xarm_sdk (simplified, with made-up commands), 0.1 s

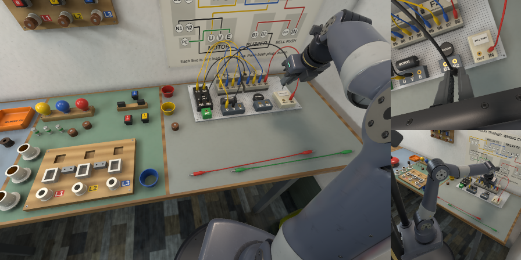R 595 58 169, 39 21 -90, 47 -88 0, 10. Base. Head 20 52. Camera 11 179 545, 58 21 -79, 34 -94 0
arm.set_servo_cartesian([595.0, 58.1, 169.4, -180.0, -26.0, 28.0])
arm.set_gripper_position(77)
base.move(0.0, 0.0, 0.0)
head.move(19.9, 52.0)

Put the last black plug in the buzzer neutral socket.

arm.set_servo_cartesian([607.4, 74.1, 122.9, -180.3, -34.5, 22.2])
arm.set_gripper_position(0)
base.move(0.0, -0.1, 0.0)
